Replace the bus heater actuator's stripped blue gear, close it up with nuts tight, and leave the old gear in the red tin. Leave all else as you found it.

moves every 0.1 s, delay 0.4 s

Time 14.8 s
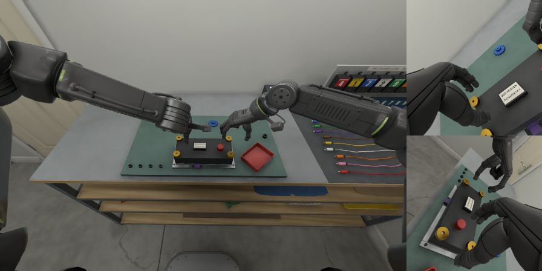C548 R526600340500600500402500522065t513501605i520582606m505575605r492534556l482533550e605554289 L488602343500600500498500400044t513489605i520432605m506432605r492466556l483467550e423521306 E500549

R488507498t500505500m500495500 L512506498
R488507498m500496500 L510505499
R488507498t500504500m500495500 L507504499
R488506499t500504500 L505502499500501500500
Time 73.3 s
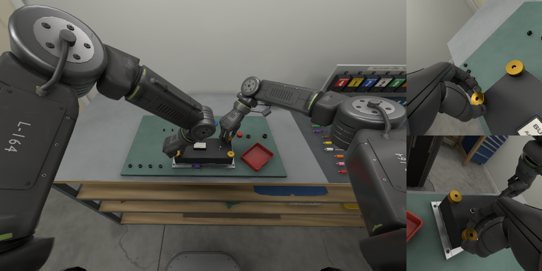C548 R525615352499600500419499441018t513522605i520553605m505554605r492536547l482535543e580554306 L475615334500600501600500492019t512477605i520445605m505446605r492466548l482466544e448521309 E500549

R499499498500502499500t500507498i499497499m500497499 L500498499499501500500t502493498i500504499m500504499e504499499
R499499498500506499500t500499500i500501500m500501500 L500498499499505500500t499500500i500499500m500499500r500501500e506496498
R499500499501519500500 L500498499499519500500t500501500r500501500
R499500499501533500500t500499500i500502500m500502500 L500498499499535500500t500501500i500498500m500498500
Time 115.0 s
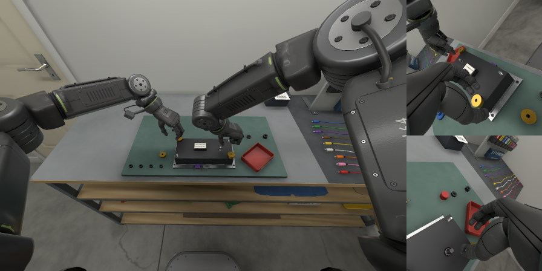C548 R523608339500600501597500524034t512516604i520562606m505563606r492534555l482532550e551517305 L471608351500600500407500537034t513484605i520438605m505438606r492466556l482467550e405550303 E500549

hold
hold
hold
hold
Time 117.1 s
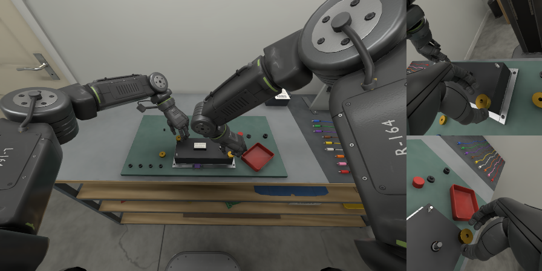C548 R525613332500600500600500500033t512516604i520562606m506562605r492534555l482532550e546516305 L476613353500600500423500564034t513484605i520438605m505438606r492466556l482467550e421550311 E500549

Rt500504500i500494500m500494500 Lt500495500i500504500m500506500
Rt500504500i500499499m500499499 Lt500496500i500504500m500506500
Rt500504500 Lt499500500i500504501m500506500
Rt500502500 Li500504500m500501499
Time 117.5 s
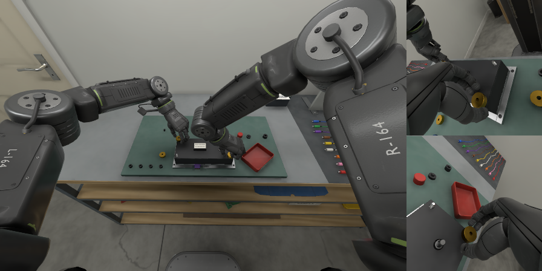C548 R525616332500600500600500500028t513518604i520559606m506559606r492534555l482532550e546518306 L476616353500600500423500564029t513482605i520439605m505440606r492466556l482467550e421551311 E500549

Rt500504499i500494499m499495499l500500499 Li500505500
Rt501509497i499491498m499492498r500500498l500500498 Li500506500
Rt501513496i499489498m499490497 Lt500495499i500502499m500504499
Rt501513496r500500497l501500498 Lt501489497i499504498m500507498r500500498l500500498
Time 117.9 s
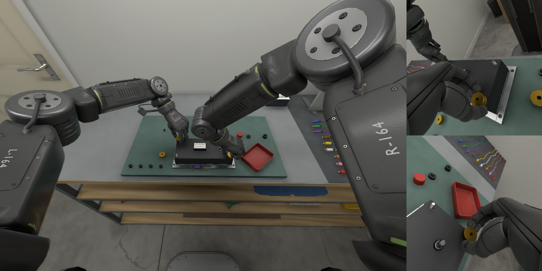C548 R525616332500600501600500500022t513522605i520557605m506557605r492534555l482532550e546519306 L476616353500600500423500564022t513479605i520444605m505446606r492466556l482467550e421551311 E500549

Ri499491498l501500498 Lt501487497i499504498m500507498l501500498
R499499498500499500500m500493498r500500498 Li499505498r500500497
R500499498500498500500r500500498l500500498 L500499499500499500500l501499498
R500499498500494500500r500500498l500500498 L500499499500495500500r500500498
R500499499500481500500 L500499498500481501500m500507497r500500498l500500498
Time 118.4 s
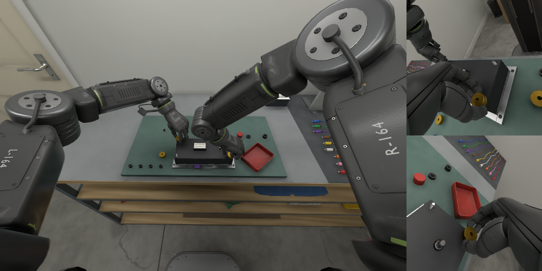C548 R525616332500600500600500500019t512523604i520555605m505555605r492534552l483533547e546519306 L476616353500600500423500564019t512478604i520447605m505446606r492466554l482467549e421551311 E500549

R500499499500465500500r500500498l500501498 L500499498500466501500i499506498r500500498l500500498
R500499498500451500500e520493498 L500499498500453500500t502487497m500508497r500500498
R499499498500442500500e541504502 L500499499501445500500t502486496i498507498r500500498l500500498e463483481
R499500498500438500500t500513496r499501499l500501499e557513504 L500499499501440500500t503485496m500509497r500500498l500499498
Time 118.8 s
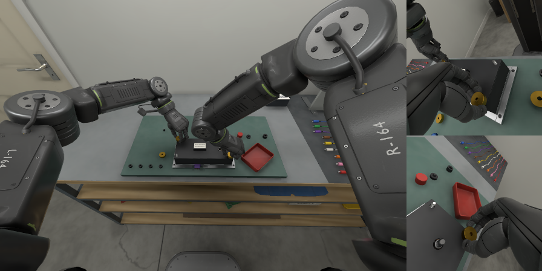C548 R525616332500600500600500504019t513524604i521555605m505555605r492534550l483533545e546518306 L476616353500600500421500561019t512478604i520447605m505446606r492466552l482467547e420551311 E500549

R499499499500439500500e558512500 L500499499501441499500r500499498
R499499499501450500500 L500499498501451498500i499508498e491466490
R499499498501462500500e537506495 L500499498500464498500r500499499l500499499
R499499498500471500500r500501499l500501499e534510496 L500499498500473499500
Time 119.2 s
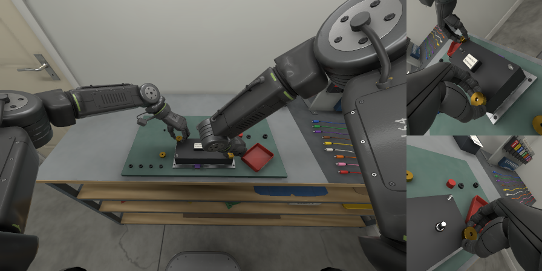C548 R525616332500600500582500557018t514524604i521555605m505555605r492534549l482534544e552516305 L476616353498600500401498513019t512477604i520447605m505446605r492466550l482467545e410548306 E500549

R499499499500476501500e535515496 L500500498500477500500
R499499499500477501500e534516495 L499499498500478500500e530459504
R500500498500477501500e534518494 L499499498500478500500r500499499e525470503
R499499499500477500500e533518493 L499500497499478500500e508491501
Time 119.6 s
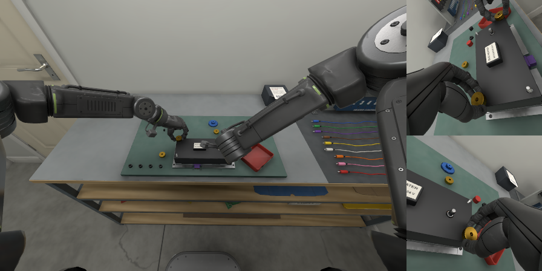C548 R525616332501600500535499594018t513524604i521555605m505555606r491535548l482535543e570520304 L476616353500600500410500456019t512478604i521447605m506446606r492465548l482465543e406534302 E500549

R499499499500477500500e533519491 L500500497500478500500
R499499499500477500500e532519490 L499500498500477500500e477529497
R499499498500477500500e530518489 L499499498501476500500e478535498
R499499498500475500500e530519487 L499499499501474500500t504486496m499511496e481536499
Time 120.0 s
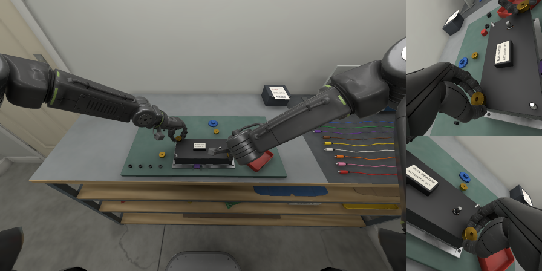C548 R524616332500600500512500599018t513524604i521554605m505555605r491535547l482535543e578524302 L475616353499600500422499437019t512478604i521447605m506446606r492465547l482465543e413524303 E500549

R499500498500464500500e536523482 L498500499501464500500
R499500498500451500500e538524478 L498499499501452500500
R500500498500444500500e532517479 L498499499501445500500
R500500497500442501500e511495489 L498499498501444500500
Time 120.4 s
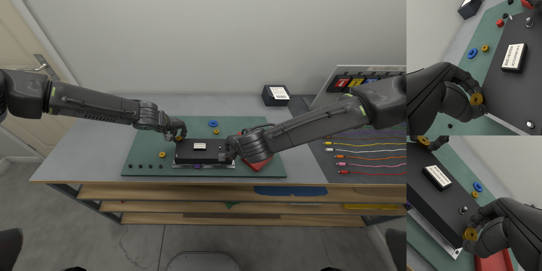C548 R524616332500600500485500599018t512523604i521554605m505555605r491535547l482535543e589530299 L476616353499600499441499420018t512477604i521448605m506445606r492464547l482465543e408530302 E500549

R499499498500448501500e493477500 L498499498501450500500e531507516
R499498500501457501500t502512497m501491497r500501500e492486504 L498499498500457500500e533500514
R499498501502464501500e502514502 L498499497500463501500e535491513
R499499500501465501500 L499499497499465501500t500487496e539482511
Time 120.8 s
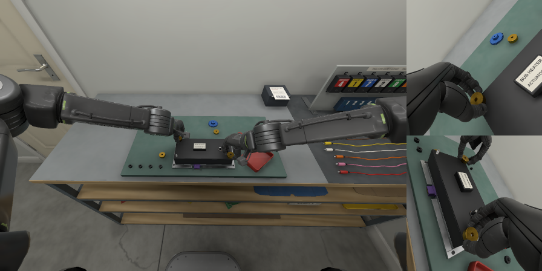C548 R524616332501600499436502577018t512524604i520554605m505556605r491535547l482535543e601536292 L476616353500600500489500401018t514477604i521447605m505445606r492464547l482465543e408538304 E500549

R500499499500457500500 L499500497499458501500e550475510
R500499499500447500500t500515496i498494498m500494498 L499500497499449501500e560476509
R499499498500439501500 L499499497500442501500t498487496e564482507
R499499498499437501500 L499499497500440501500e561487503
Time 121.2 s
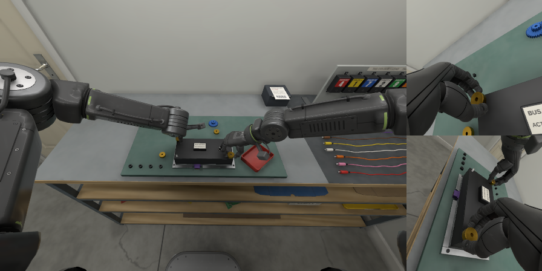C548 R525616332501600500407501536018t513522604i520553605m506554605r492536547l482535542e601533291 L476616353500600500537500407018t515477604i521447605m505445606r492464547l482465543e418538309 E500549

R498499498499443501500t498513496i498492498m500493497 L499499497500446501500e553492500
R498499498499454501500 L499499497500456500500e545496499
R498499498500470500500 L500499496499472500500
L500499496499485500500
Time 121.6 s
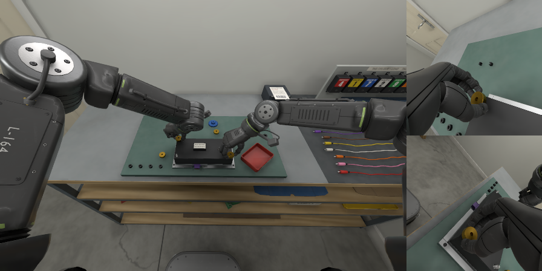C548 R525616333501600501403501477018t514524604i520554605m506555606r492536547l482535542e600546294 L475616353500600500582500442018t515477604i521447605m505446606r492464547l482465543e436530312 E500549

hold
hold
hold
R499499499500501499500t498511497i499495498m500495498 L500499496499502499500t498489497i498505498m500508497
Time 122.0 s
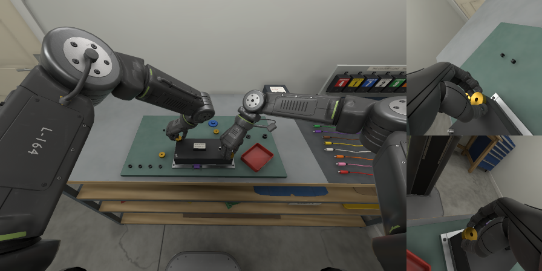C548 R524616332499600500425499434019t514523604i520554605m506554605r492536547l482535542e591550300 L475616353499600501599501485018t514477604i521447605m505446606r492464547l482465543e451527311 E500549

R499499499500505499500t499504499i500498499m500498499e501497500 L500499496499506499500t499496499i499502499m500503499
R499499498501519499500t500499500i500501500m500501500 L500499496499519499500t500501500i500499500m500499500e497492498
R499499498501535499500t500499500i500501500m500501500 L500499497499533500500t500501500m500499500e491487496
R499499498501549500500t500498500i499502500m500502500 L500500497499547500500t499502500i500499500m500498500e473490497
R500499499500557501500t500498500i500502500m500502500 L500500497499554500500t499502500i500498500m500498500e455502500
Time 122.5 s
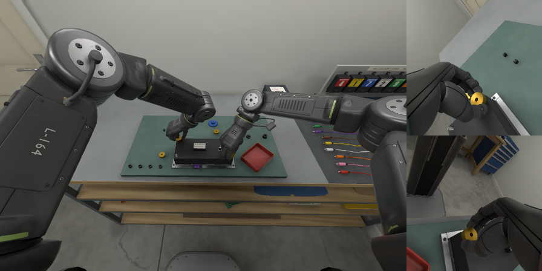C548 R524616332499600500426499432019t514523604i520554605m506554605r492536547l482535542e591550301 L475616353499600500599501487018t514477604i520447605m505446606r492464547l482465543e452527311 E500549

R499499499500560501500t500496500i500506500m500506500r500500501l500500501e522474480 L500500498499557499500t499505500i500494500m500494500r500500501l500500501e446505499
R498499499500559501500t500497500m500506500l500499503 L500500499500557499500t499504500i500493499r500500503l500501503e442510496
R498498498500552501500t499498500m500504500r500498505 L500499499500550499500t499502500i499494499m500496499r500501503l500501502e445514494
R498498497500544502500r500499503l500499503e491461498 L499499498501543499500i499498500r500502505l501502504e449519493
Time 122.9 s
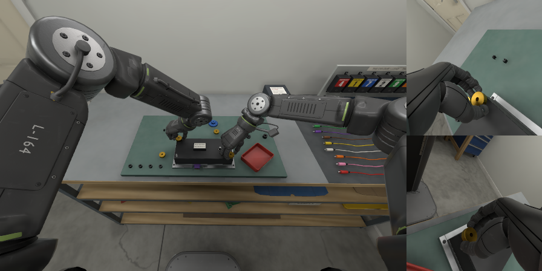C548 R524616332501600501405501467024t514520604i519556605m506557605r492536547l482535542e599546295 L475616353499600500587501450023t515480604i521445605m505444606r492464547l482465543e444524310 E500549

R498498496500537502500m499499500e500489497 L499499499501537499500t499500500r500501504l500500503e454521492
R498499497500538502500r500498503l501498503e514524494 L499499499500537499500e455525490
R499499499500547501500r500498503 L500500499500544500500i500501500r500500502l500500502e452527486
R501498502501556501500l501499502 L500499499500551500500r500500502
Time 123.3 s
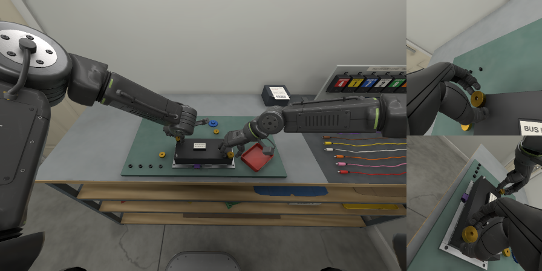C548 R525616333502600501405502532032t513517604i520562605m506562606r492535550l482534545e600532292 L476616353499600499541500409033t514483604i520437605m505438606r492465550l482466545e426527309 E500549

R500497503502562501500r500500502l500500502 L498500499500557500500l501501502e461515482
R499497502503561501500e478520520 L497500499500557499500e471511485
R498498501502556500500r500501501e468506526 L498500500500552498500e483503490
R499499500502551500500e460490528 L499499501500547498500e492500495
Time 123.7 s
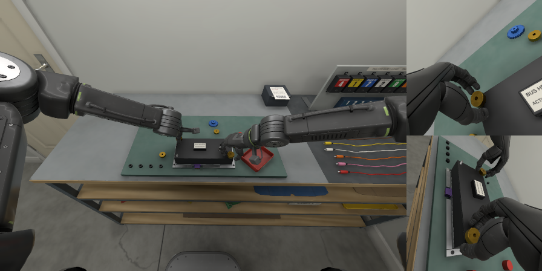C548 R524616331501600498425502566032t513517604i520562605m505562606r492533553l482533548e603538290 L476616353500600499502499400033t513483604i520438605m505438605r492466553l482466548e415533307 E500549

R500499500501548500500e452477529 L500498502501544499500e493515497
R500499500501548499500e442461527 L501497502501545499500
R500499500500550499500e432452523 L500498500500547499500
R501499500500554499500e425451517 L500499499500552498500
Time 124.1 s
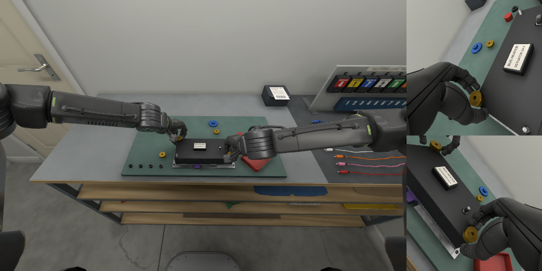C548 R524616332500600499491501600032t513517604i520562605m505561606r492533555l482533550e596545298 L476616352498600499436498423033t513483604i520438605m505438605r492466555l482467550e404537302 E500549

R502498500500559499500e426457510 L500498498500557498500
R502498500500562499500e432469505 L502499498500560498500
R502498499500562499500e441480502 L503498498500560498500
R501498499500557499500e453488500 L503499498499554498500
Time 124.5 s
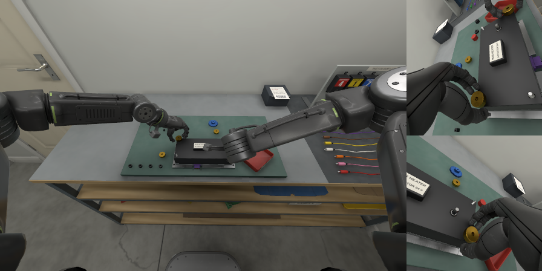C548 R524616332499600500546501589032t513517604i520562605m505561606r492534555l482533550e576531306 L475616353497600499406497465033t513483604i520438605m505438605r492466555l482467550e402547302 E500549

R500498499500549499500t500503500i500497500m500497500e464494500 L502499498500546499500t500497500i500502500m500502500e541503520
R500498499500534500500t500505500i500495500m500494500e476496499 L501499498500532500500t500495500i500505500m500505500
R500498499500519500500i500495500 L500498499501519501500e522494510
R500499498500507500500t500504500i500495500m500494500e489496498 L500499498500507501500t500496500i500505500m500505500
